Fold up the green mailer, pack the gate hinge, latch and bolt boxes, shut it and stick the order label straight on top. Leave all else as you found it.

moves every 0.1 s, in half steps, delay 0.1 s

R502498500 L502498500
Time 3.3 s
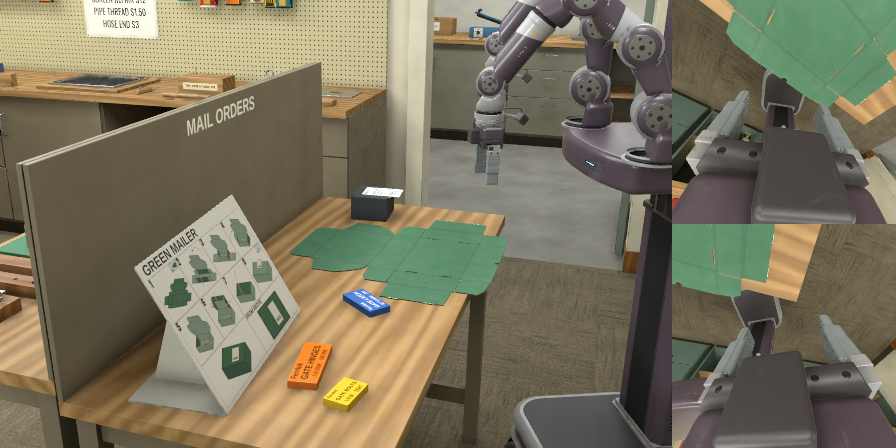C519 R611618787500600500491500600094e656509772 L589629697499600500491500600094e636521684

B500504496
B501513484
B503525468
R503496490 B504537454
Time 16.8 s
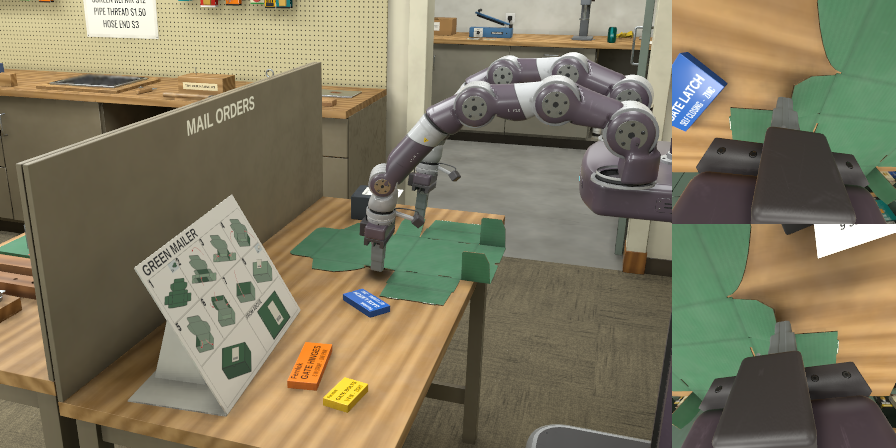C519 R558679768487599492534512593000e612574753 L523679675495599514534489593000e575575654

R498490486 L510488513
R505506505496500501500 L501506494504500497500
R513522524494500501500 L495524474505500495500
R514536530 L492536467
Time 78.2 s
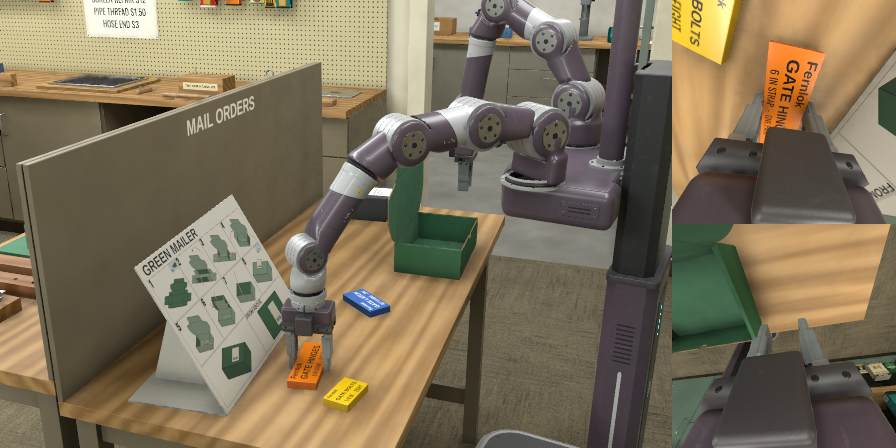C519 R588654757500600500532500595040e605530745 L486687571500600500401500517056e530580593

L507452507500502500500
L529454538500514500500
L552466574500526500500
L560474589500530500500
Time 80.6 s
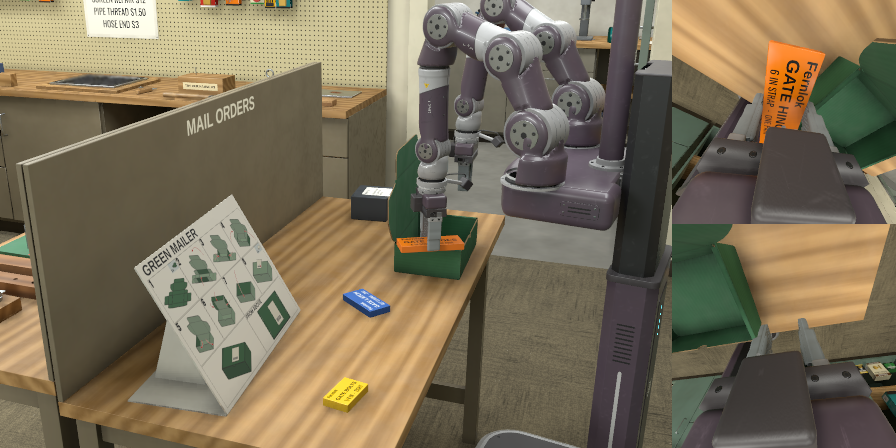C519 R588654757500600500532500595040e604530746 L555662672500600500489500599056e562535665

L540492602500532500500
L532498603502532500500
L526500605502532500500
L520502608502530500500
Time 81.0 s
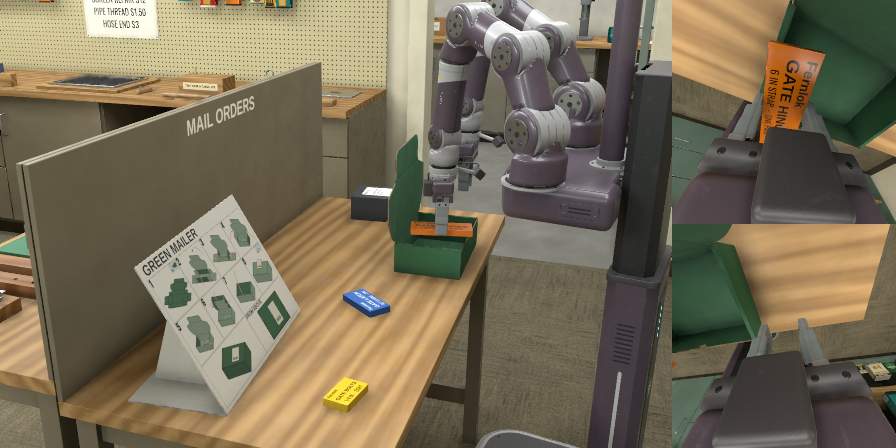C519 R588654757500600500532500595040e604530745 L563660693500600499513501599056e574536676

L517504601502528498500
L512502561502518498500
L505498520
hold
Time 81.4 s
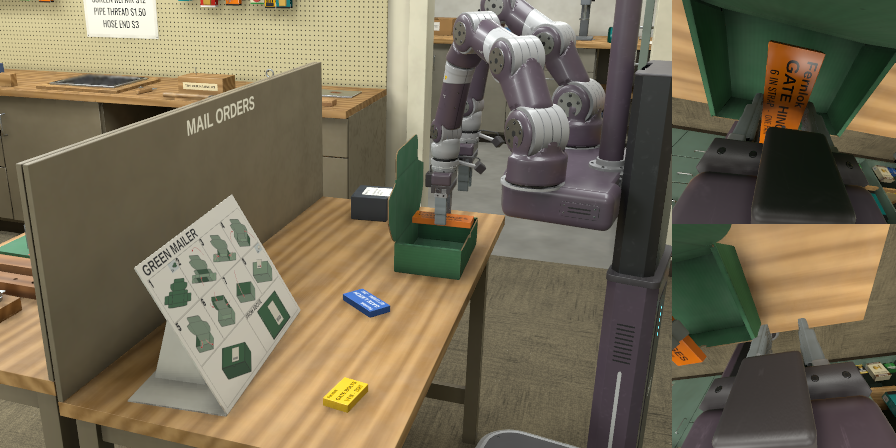C519 R588654758500600500532500595040e604530745 L567661713500600499532501595056e578541685

hold
hold
hold
L491520505
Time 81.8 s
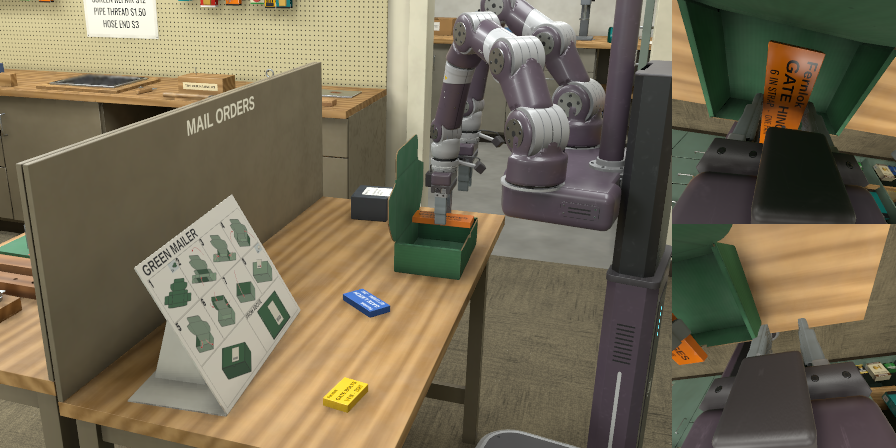C519 R588654757500600500532500595040e604530745 L567661713500600500532500595056e578541685

L481544509
L484558504
L494562501
L502566498
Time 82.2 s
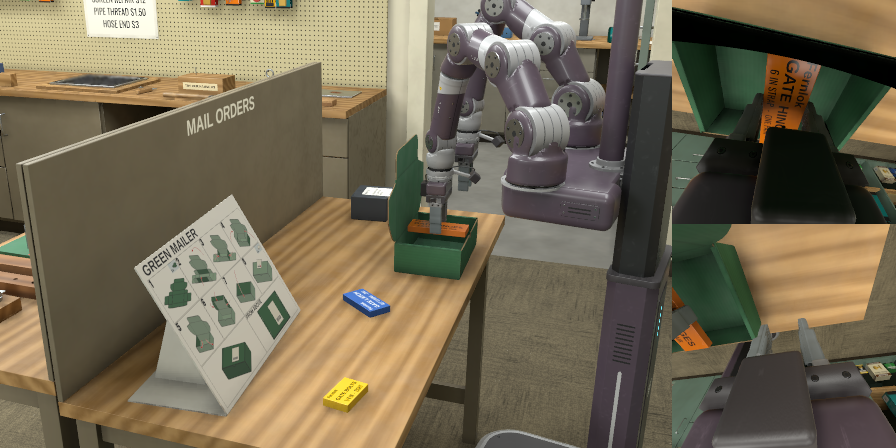C519 R588654757500600500532500595040e604530746 L564670715500600499532500595056e575549689

L503566496
L501552496
L501534496
L502516498
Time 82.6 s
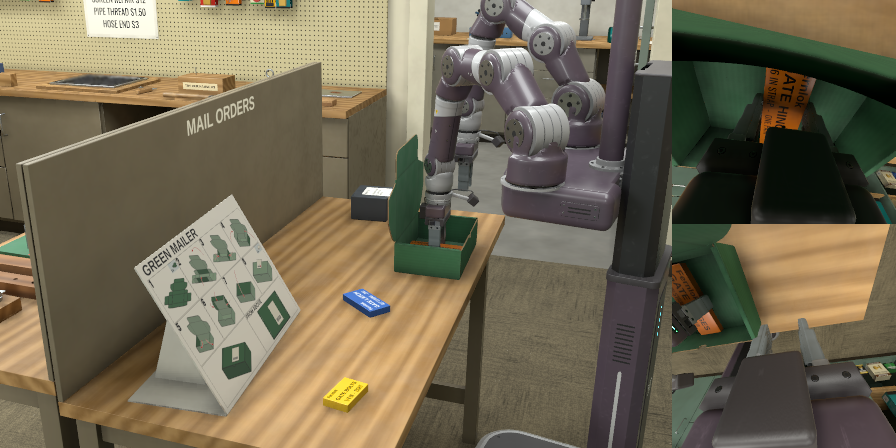C519 R588654757500600500532500595040e604529745 L564684715500600499532500595056e573561694

hold
hold
hold
L502504498500500500507
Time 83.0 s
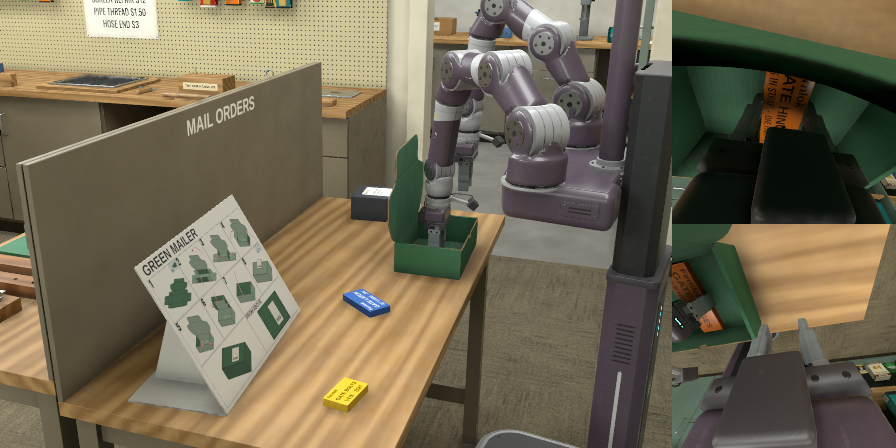C519 R588654757500600500532500595040e604530746 L564686715500600500532500595056e573563694

hold
hold
hold
R512478496500502500500 L500486498
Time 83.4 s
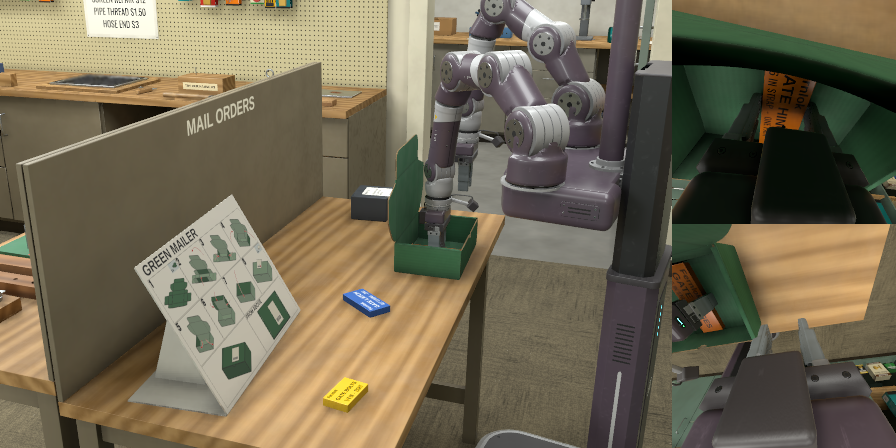C519 R588654757500600500532500595040e604530746 L564687715500600500532500595063e573563694

R528444496500506500500 L500466498
R534434485500512500500 L501446496
R530452466500520500500 L503430496
R512486450500528500500 L502422498
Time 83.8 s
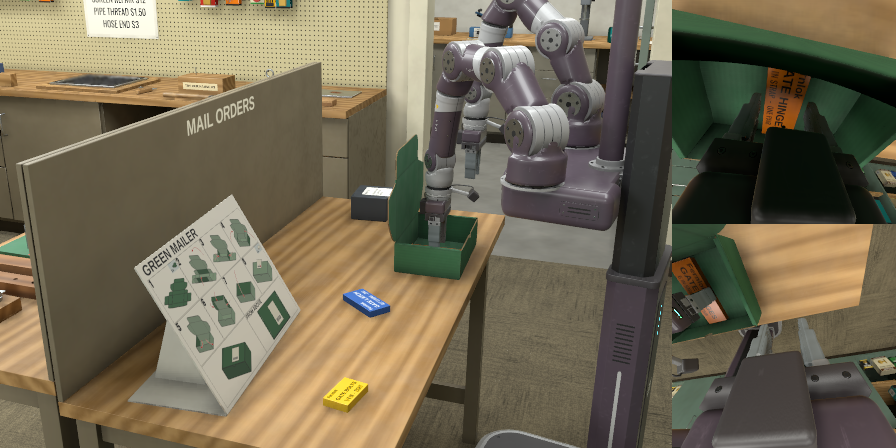C519 R593644756499600500538500592040e612522741 L564678715500600500532500595063e574557692

R492522439500532498500 L500422498
R475542433500530498500 L489438475500496500500
R464546428500528500500 L473468433500488500500
R456540425498528502500 L465486404498482500500
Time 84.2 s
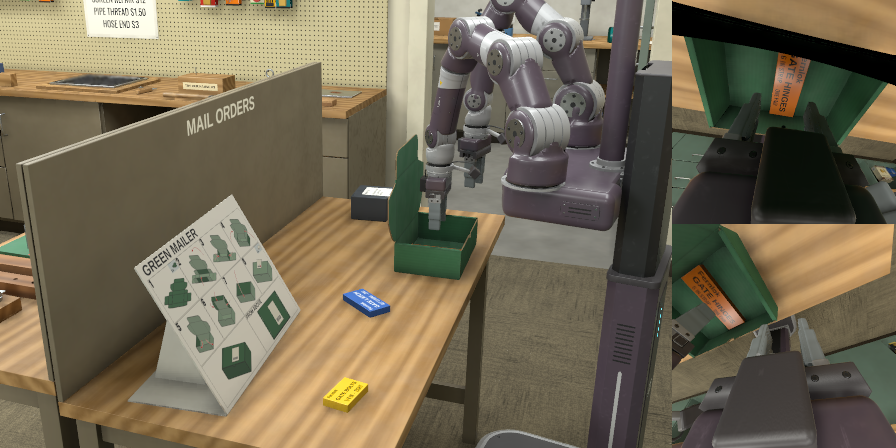C519 R591649743500600500558499581040e607523735 L562664711500600501530499595063e576544686

R448530424498524502500 L464490394498480500500
R440520427500518500500 L464490394500480500500
R434512432500516500500 L462492396500480500500
R448508446498512502500 L460492396498480500500
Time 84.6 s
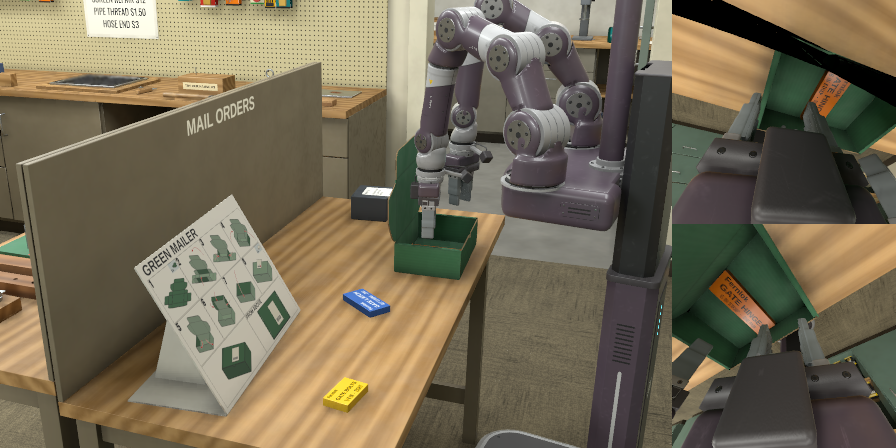C519 R579655727501600501571499570040e595529725 L554662689500600501515499599063e568538674

R476504473 L460492398498480500500
R495500493 L453494403498480500500
L442498411498478500500
L428504429498478500500
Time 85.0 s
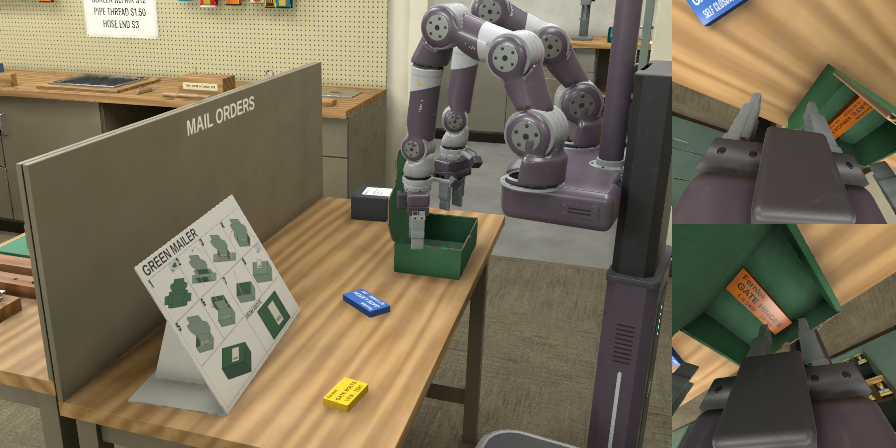C519 R574656722500600500574500567040e591531720 L544660667500600501500499600063e558535659

L411512451498476500500
L400520475498478500500
L398530495498484502500
L422528502498490502500
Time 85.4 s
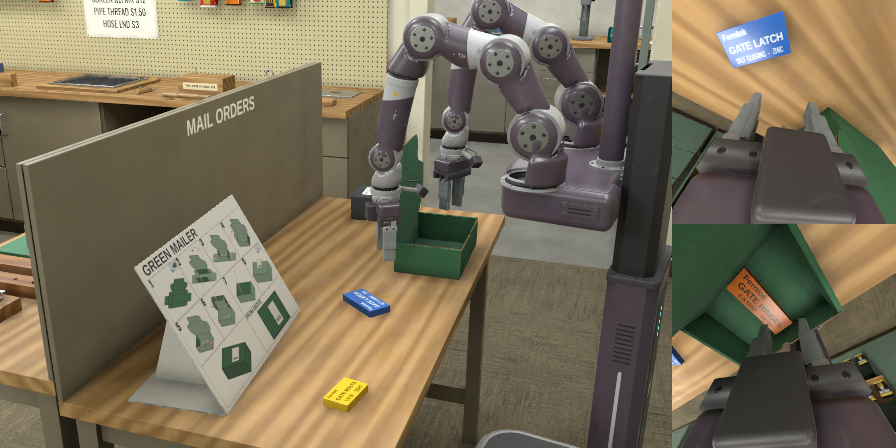C519 R574656721500600500574500568040e591531720 L524664658501600501484499599063e547539650

L464514503
hold
hold
L502498500
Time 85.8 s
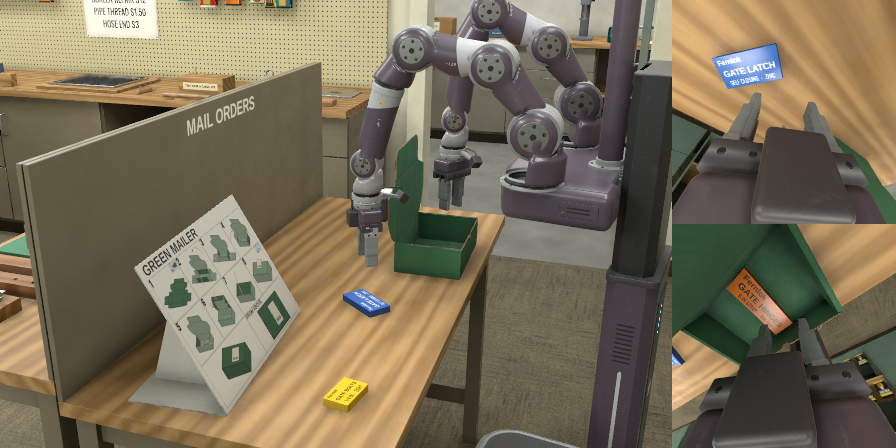C519 R574656721500600500574500568040e591531720 L516667658501600500481500598063e542545649

B499502504
B498507516
B495514533
B492521548
